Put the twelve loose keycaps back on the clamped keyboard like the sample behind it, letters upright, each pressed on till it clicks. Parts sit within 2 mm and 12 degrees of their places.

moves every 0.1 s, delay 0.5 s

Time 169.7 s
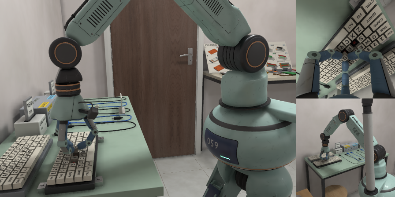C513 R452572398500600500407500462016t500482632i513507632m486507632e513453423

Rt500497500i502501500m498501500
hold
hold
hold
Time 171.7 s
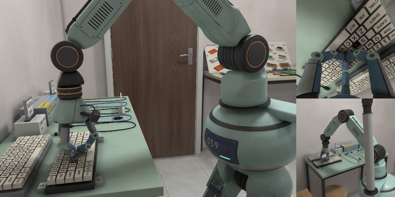C513 R452573399500600500408500462005t500489633i508504633m491505633e513453423

R500514500t500514489i480489482m519489482
R500516500t500521482i473485470m527485471
R501517500m526486472
R501517501m526486473
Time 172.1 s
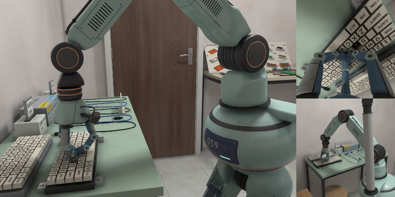C513 R452574399500600500408500462000t500492634i506503634m493504634e513454423

Ri474485473
hold
hold
R501509501t500517487i477487476m523487477
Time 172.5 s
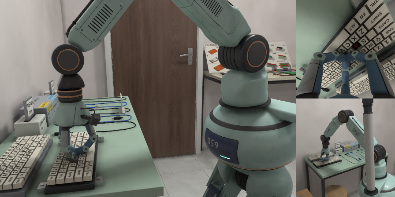C513 R452575399499600499408499462000t500493630i505503631m494503631e512454423

R501500504501499498500t500505495i490494490m510495490
R499490518501495499500t500490502i507504500m494504500
R496481535500491500500t500485504i513508502m487508502
R494481550500487500500t500487503
R493488559501485500500
R492493562501484500500
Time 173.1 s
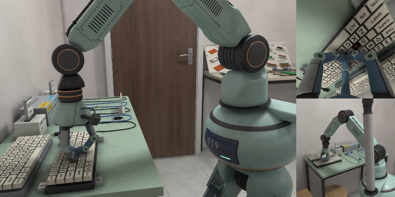C513 R452575399499600499408499462000t500494630i505503631m494503631e512454423

R493495563500484500500
R493496563500484500500
R493497563501483500500
R492498562501483500500
